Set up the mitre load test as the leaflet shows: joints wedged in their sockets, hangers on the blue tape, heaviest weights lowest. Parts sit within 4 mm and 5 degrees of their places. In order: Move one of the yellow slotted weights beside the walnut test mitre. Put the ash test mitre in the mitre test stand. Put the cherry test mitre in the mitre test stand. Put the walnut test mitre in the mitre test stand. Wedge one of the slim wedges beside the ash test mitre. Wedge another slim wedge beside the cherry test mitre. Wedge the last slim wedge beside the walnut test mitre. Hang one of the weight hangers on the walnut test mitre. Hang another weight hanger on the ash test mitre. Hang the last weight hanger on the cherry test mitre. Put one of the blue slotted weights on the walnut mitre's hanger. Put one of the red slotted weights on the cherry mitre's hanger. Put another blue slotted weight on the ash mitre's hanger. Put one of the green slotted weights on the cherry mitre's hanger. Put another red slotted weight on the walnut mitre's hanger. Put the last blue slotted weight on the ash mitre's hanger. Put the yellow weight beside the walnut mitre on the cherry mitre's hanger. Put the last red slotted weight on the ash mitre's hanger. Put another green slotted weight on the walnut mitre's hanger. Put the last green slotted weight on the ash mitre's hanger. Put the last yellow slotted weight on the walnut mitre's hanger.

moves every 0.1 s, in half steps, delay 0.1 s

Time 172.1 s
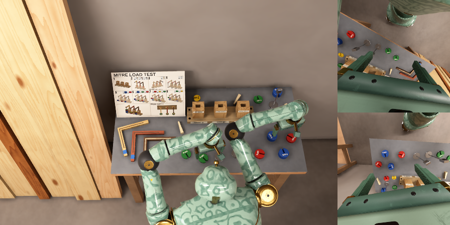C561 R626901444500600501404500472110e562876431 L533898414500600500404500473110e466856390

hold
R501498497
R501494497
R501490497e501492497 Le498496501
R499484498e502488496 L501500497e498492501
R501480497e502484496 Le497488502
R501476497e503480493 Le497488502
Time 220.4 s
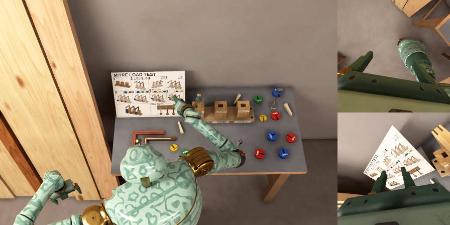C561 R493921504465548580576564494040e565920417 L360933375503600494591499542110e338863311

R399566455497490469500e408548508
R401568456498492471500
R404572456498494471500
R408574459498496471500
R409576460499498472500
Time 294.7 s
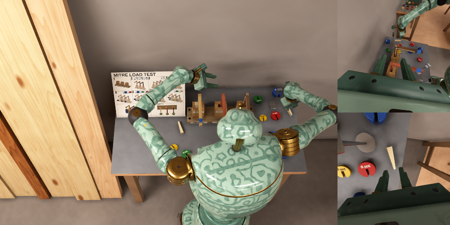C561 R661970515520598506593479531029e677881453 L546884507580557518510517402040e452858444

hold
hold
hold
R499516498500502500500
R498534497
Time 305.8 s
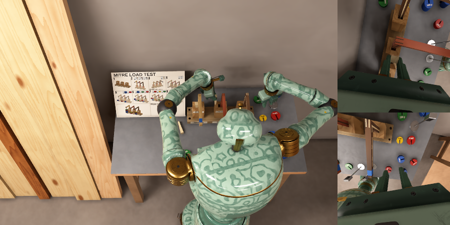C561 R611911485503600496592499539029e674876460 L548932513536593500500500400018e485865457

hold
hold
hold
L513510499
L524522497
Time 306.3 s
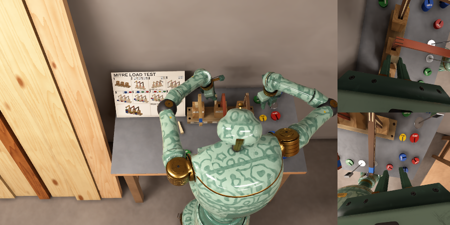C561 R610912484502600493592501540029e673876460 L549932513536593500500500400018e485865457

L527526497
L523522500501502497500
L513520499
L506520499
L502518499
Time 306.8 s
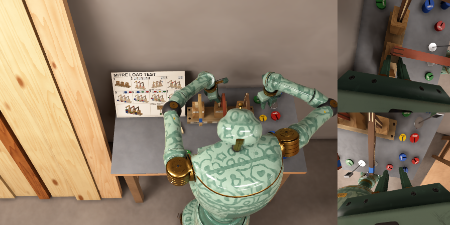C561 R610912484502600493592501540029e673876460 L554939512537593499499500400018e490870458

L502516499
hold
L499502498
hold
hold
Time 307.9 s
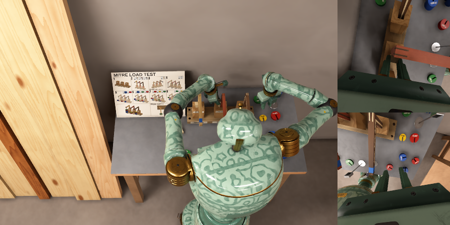C561 R610912484502600493592501540029e673876460 L554945513537593499499500400018e492874457

L502524499
L502520499
L502516499
L501514497
hold
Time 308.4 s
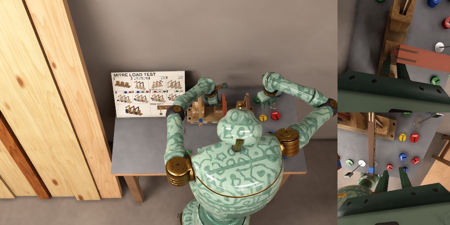C561 R610911484502600493592501540029e673876460 L555951513537593500499500400018e494878457

L499506498
R500500500
hold
L499504498499500503522
hold
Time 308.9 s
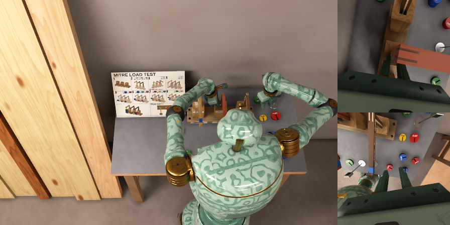C561 R610912484502600493592501540029e673876460 L555951513537593500500500400018e494878457

hold
hold
R490496499504504502511 L499494498
R444480505515522512500 L491474501e485476502
R392464509527542523500 L479450504502500499500e468460506
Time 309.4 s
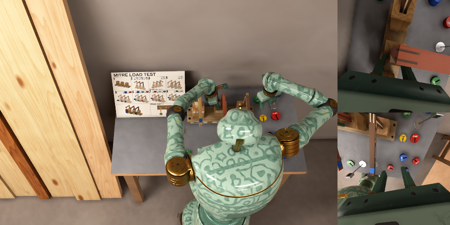C561 R608911484500600495593501538040e673876460 L555951512536593499499500400040e494878457

R365454511532554529500 L464436511504498500500
R363452511534556531500 L453430523510496501493
R364450512534556531500 L442426539515494502500
R366448513535554533500e389474572 L431422553519494504500
R371448513535554533500e380462564 L422428556523496507500
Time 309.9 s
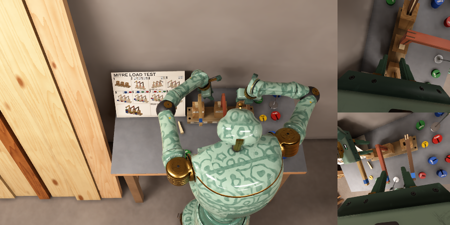C561 R574899487481594528597521494040e654875477 L543933519535593509503509400033e483867457

R380450512532550529500e375448553 L416440550525504510500
R405460507527538523500 L407474525526524519500
R438474503518526517500 L404516497524546527500
R471486502508514509500 L416554468514560529500
L435580449504566528500e458532482
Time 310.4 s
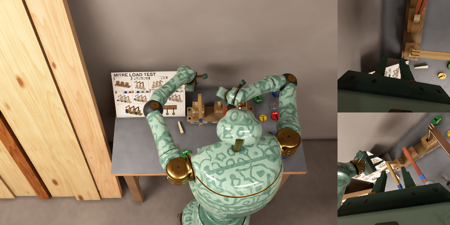C561 R550890489479581555584544468040e627863488 L519927525524594524479529407033e469860453

R500498500 L445598438497568525500e470538486
L451600434493566523500e478546488
L454604430491568522500
L457600432491566522500
L460598433492562521500
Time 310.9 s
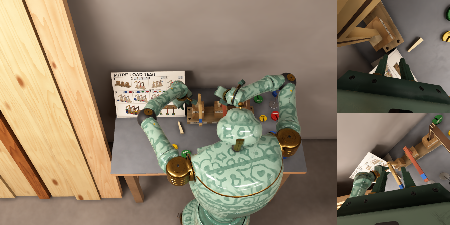C561 R550889490479581555584544468040e626862488 L506953509513599509424515437033e461871449

L462594436491558520500
L471572450492544514500
L481548467495530510500
L490522485499514506500
L497506495499504503500
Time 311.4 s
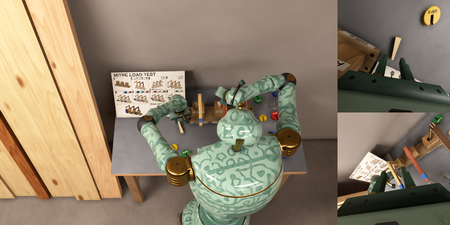C561 R550889490479581555584544468040e626863488 L498972496501600500404501473033e459882446

hold
L502498499500500500500
L503500501
L501516502
L502532503
L501540502
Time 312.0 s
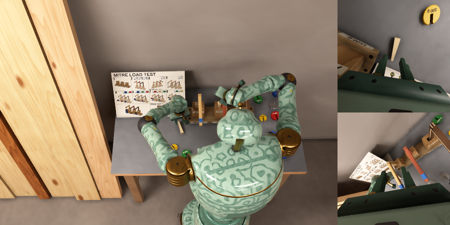C561 R550889489479581555584544468040e626862488 L498973496500600500404500473033e460883446

L501538502
L500536500
L500530500
L500520500
L502512499
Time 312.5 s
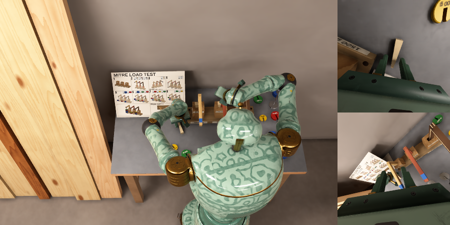C561 R550889490479581555584544468040e626862488 L498983497500600500404500473033e465890445

hold
hold
L499500498500500500467
hold
hold
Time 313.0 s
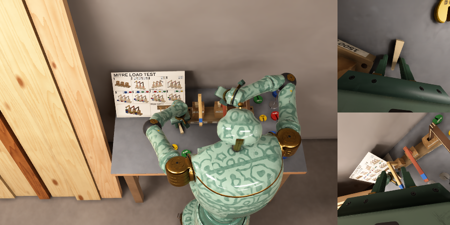C561 R550889490479581555584544468040e626862488 L498985497500600500404500473028e465891445

L500498500
hold
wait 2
L502474499e490478506
L503448501498498497500e481462507
L509420504491490489500
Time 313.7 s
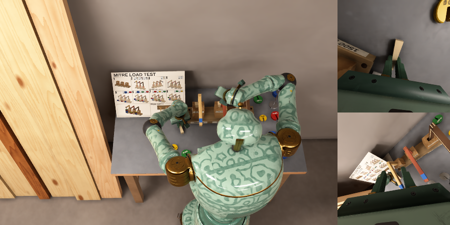C561 R550889490479581555584544468040e626863488 L499983497500600500404500473010e465890446

L520402506484482482500
L528386511477476474500
L536372515472472470500
L539366518471474469500
L545366515472476470500
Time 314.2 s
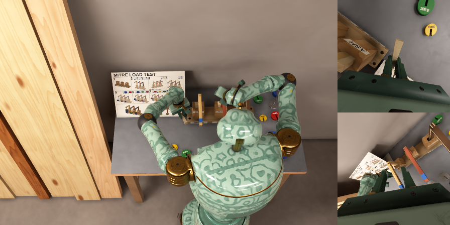C561 R550889490479581555584544468040e626863488 L504957499519597487410511457010e460877447

L548368512474480474500
L553368514476484477500e528468518
L555370513478486481500e533486519
L557372512478488483500e545492519
L557378509478488483500e552492519
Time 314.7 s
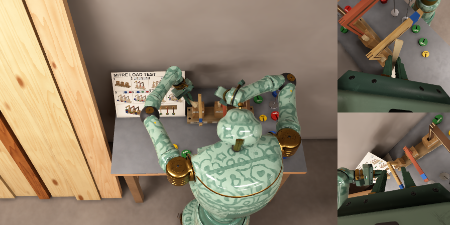C561 R550889490479581555584544468040e626863488 L516923503543586473423519439010e465868451

L561396504478486481500e549494519
L568428495474480474500e532510510
L571464486469474470500e514536500
L578502477466468465500e497580488
L577526473467466462500e491610475
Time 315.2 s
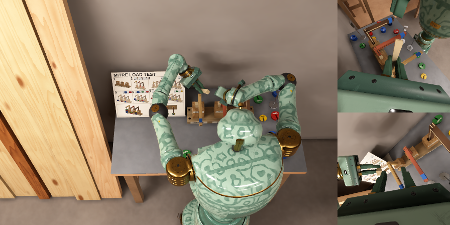C561 R550889490479581555584544468040e626862488 L533901503563568464438518424010e474870455

L559528477474472469500e495604470
L537518484483480480500e501574476
L520510490491490489500
hold
hold
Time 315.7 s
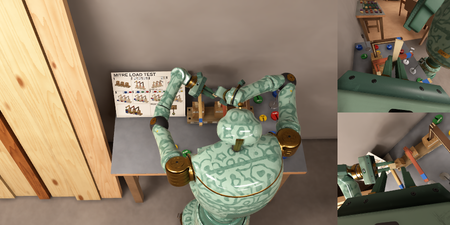C561 R550889490479581555584544468040e626862488 L546906499584545468458513410010e474891449

R491518508499502503500
R485534517499502506500
R484538520
R489532521501502502500 L500500500
R492522514
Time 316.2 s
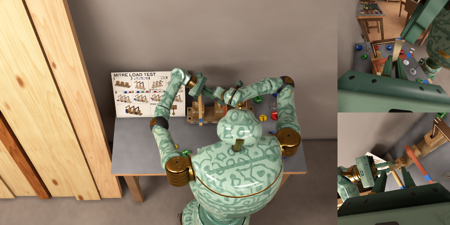C561 R547895493477581554582546467040e625870488 L546906499584544468459513410010e474891449

R495514508
R499506503
R500502500
hold
R499500498500500500460
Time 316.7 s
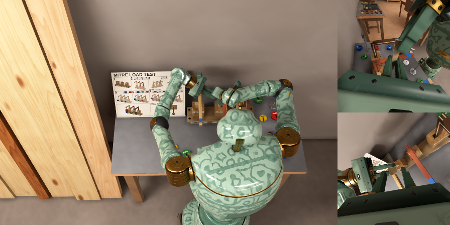C561 R546899495477580555582546466040e625874487 L546906499584544468459513410010e474891449

hold
hold
R502498499
hold
hold
L499500498500500500523
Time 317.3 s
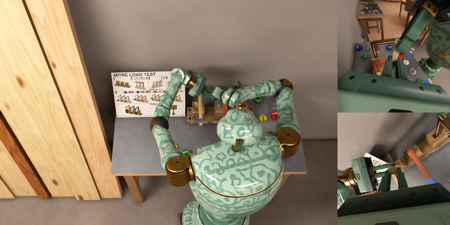C561 R546899495477580555582546466018e625874487 L546906499584544468459513410010e474891449

hold
hold
hold
L498496501
L475486509
R504496502499504498500 L449474516501500502500e488482503
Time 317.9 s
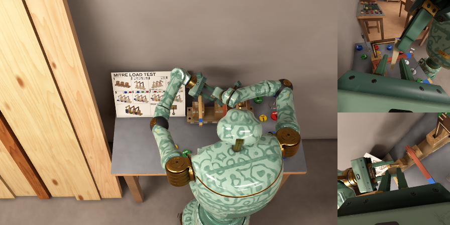C561 R546899495477580555582546466018e625874487 L545906499584544468458513410033e474891449

R527478516490524495500 L425476509510504505500e475486497
R551462529480548491500 L416488494520510509500
R565476532476560489500 L401500475531516516500
R567508531477562486500e508440497 L388510457541520524500
R564554531477560486500 L383518446543524527500
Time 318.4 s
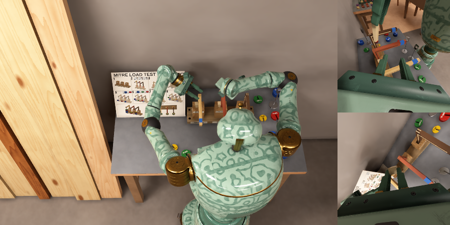C561 R557894501501588547568534435018e626859488 L523903497577557471450524416033e464887447

R561586530477560486500 L385520437542528530500
R560604528478558488500 L391520432539530532500
R559606527478558488500 L393518423536532534500
R557602523479556489500e499550498 L398516417531534535500e429490424
R552596522481552488500e496552498 L403516412528534534500e436490420
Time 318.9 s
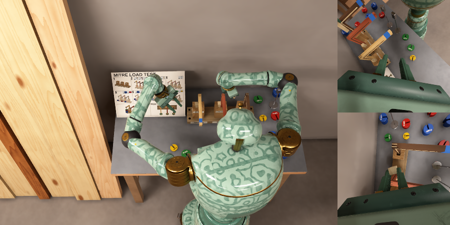C561 R572918509531593518525511404018e628862488 L494908480550585481425532443033e441886429

R541576517485538491500 L407514408525536536500e437478414
R525548510492524495500 L413512403522538538500e439462411
R512522504496512498500 L419508397517538539500e446456406
L427506399513536536500
L447504423508530528500
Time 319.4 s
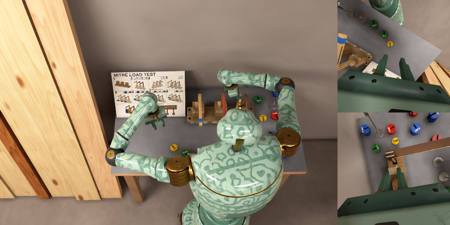C561 R580933513539592499500500400018e626871487 L471911455514599491404512475033e425880406

L465502449504520518500
L484500475501510509500
hold
hold
hold
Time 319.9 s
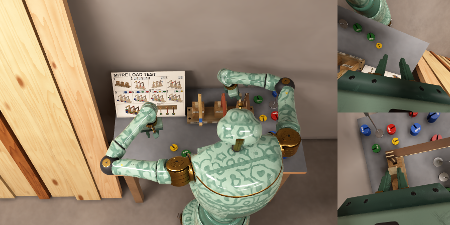C561 R580933513539592500500500400018e626871488 L465912446502600494401501488033e421875394

R511512498
R519524497501502502500
R521528496
R517524497500502500500
R508520497
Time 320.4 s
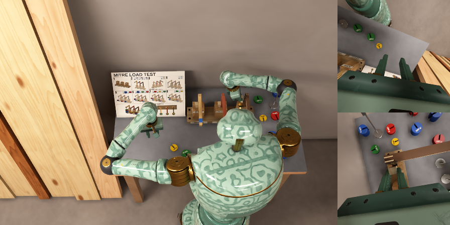C561 R583937512538592500499500400018e629874487 L465912446502600493401501488033e421875394

R503518498
R502518499
R502516499
hold
R500502500
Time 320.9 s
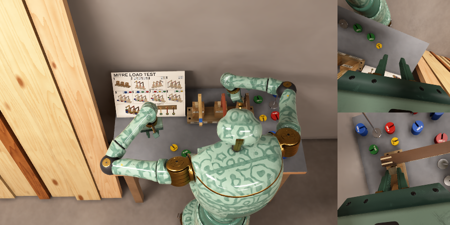C561 R584942512539592499499500400018e629878486 L465912446502600493401501488033e421875394

hold
hold
R502512499
R502526499
R502532499
R502530499
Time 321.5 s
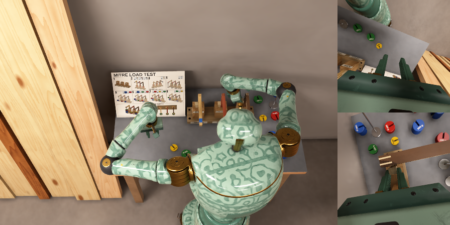C561 R585945512539592499498500400018e629880485 L465912446502600493401501488033e421875394

R502524499
R502520499
R499518498
R499518498
R499516498
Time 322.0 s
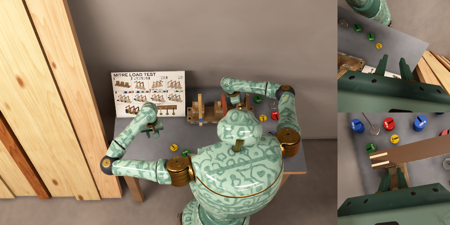C561 R585950512539592500498500400018e629883485 L465911446502600493401501488033e421875394

hold
hold
hold
R499508498500500500522
hold
hold
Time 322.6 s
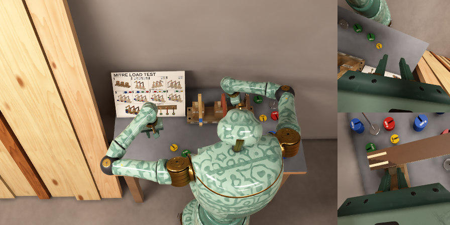C561 R585952512539592499498500400030e628884484 L465912446502600493401501488033e421876394

hold
R494484499 L501498497501500502500
R484460501
R482442509503508505500
R493438523509520514500
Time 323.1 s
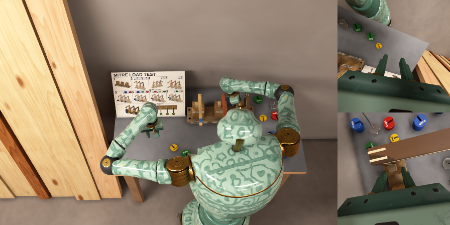C561 R583949512539592500499500400040e627882485 L465911446501600494401501488033e421875394

R518442543516538521508
R545444564524556527500
R567444576529566531500
R578442576531566530500
R574448562525556525500
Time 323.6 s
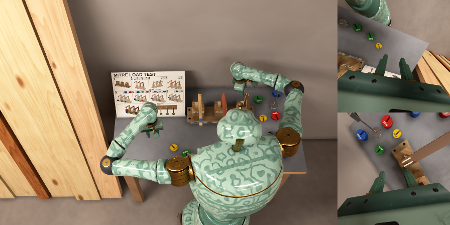C561 R590933525520598504460512409048e640874484 L465911446501600494401501488033e421875394

R555460543518538517500
R531476523511520510500
R513490509506508501500
R503498501502502499500
hold
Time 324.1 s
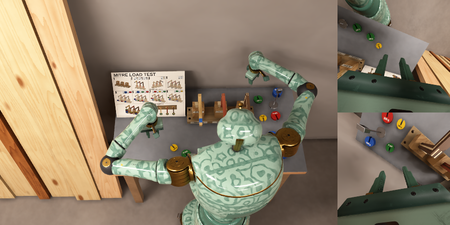C561 R602925536509599513432516428048e651870479 L465911446501600494401501488033e421875394

hold
hold
B499500500
B492498500
B478495500
B463492501
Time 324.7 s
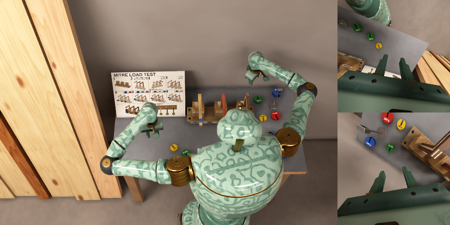C561 R602925535510599513432516428048e651870478 L465912446502600493401501488033e422875393

B453490501
B446489501
B445489500
B448489500
B459491501
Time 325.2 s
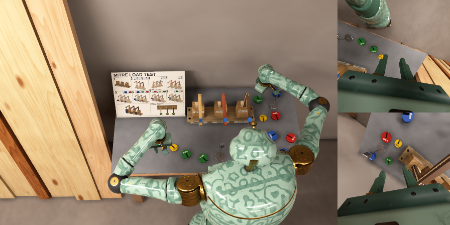C561 R613925512510599513432516428048e662870456 L477912422501600494401501488033e433875371

B472494501
R497502507 B487498500
hold
hold
hold
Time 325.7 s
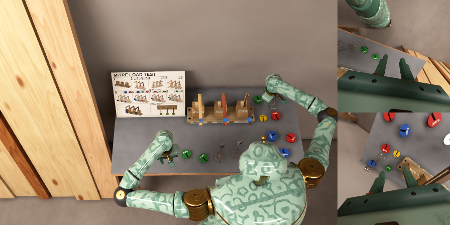C561 R619925501510599513432516428048e668870445 L482912411501600494401500487033e439875359

hold
hold
hold
hold
hold
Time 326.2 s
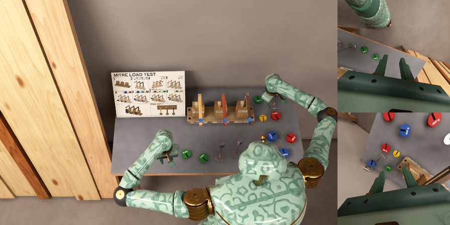C561 R619925501510599513432516428048e668870445 L482912411501600494401501487033e439875359

hold
R526514526512524511500
R551528555521546522500
R568536566526556526500
R569534568527558528500
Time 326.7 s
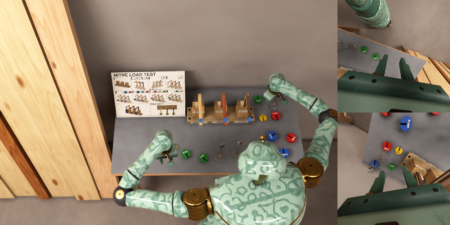C561 R624928507505598519421515441048e671873443 L482912411501600494401501487033e438875359

R566532567527558528500
R562528565526554526500
R550522549522542519500
R535514533515528512500
R517506515509514506500
